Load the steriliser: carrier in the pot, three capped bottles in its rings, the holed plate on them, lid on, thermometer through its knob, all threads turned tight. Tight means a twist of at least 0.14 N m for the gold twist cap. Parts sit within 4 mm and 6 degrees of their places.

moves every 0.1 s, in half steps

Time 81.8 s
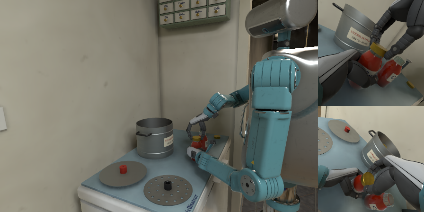C512 R546595489499600500411499546036t510521624i525572625m507572625e617554534 L551616495549527583586499449021t515471622i521432623m504437623e570589376

hold
hold
Rt514527492m498488496 Lt503482495i499510498m500508496
R496498501 Lt501493498i500504499m500504498
Lt500501500i500499500m500499500
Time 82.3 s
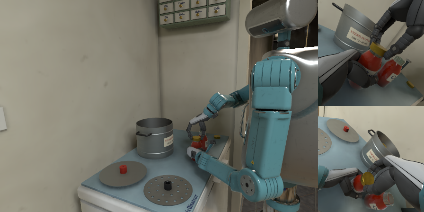C512 R546595489499600500412499547035t512521624i525572625m506571624e616554534 L551616495549527583586500449022t515471622i521432623m504437623e570589376

Lt500501500
Rt511527492i497488497m500490497 Lt500501500i500499500m500497500
Lt500501500i500499500m500497500
Rt503526493i497486497m500492498 Lt500504500i500497500m500494500
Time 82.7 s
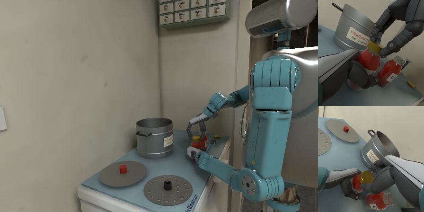C512 R546595489499600500412499547035t521521624i524574626m505569624e616554533 L551616496549528583586500449029t515475623i521428623m504434623e571589377

Lt500513501i500488501m500485501
L501502498500498500500t500522502i500480502m500482502
Rt499526492 Lt500522501i500474500m500478501
L500500500t500518501i500471497m500479501
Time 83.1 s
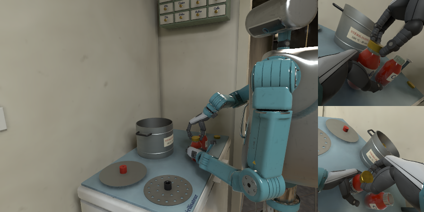C512 R546595489500600500412500548035t520522624i523574626m505569625e616554533 L551616495548528583587500450073t515496624i521404625m504413625e571589377

Rt498524494 Lt500513500i500475493m500482500
Rt498517496i499489497m501495498 Lt500510500i500490498
Li500502501
Li500506503
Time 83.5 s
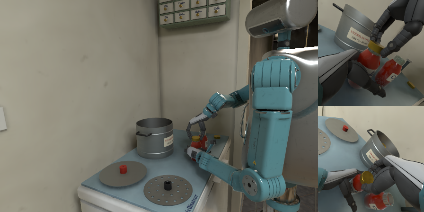C512 R546595490500600501412500548036t517521624i524574625m505570625e616554533 L551616495548528583587500450096t515508624i521389622m504399625e572589377

Rt500518496i499490498 Li500506502
Li500506502
hold
R500498500 Li500503501
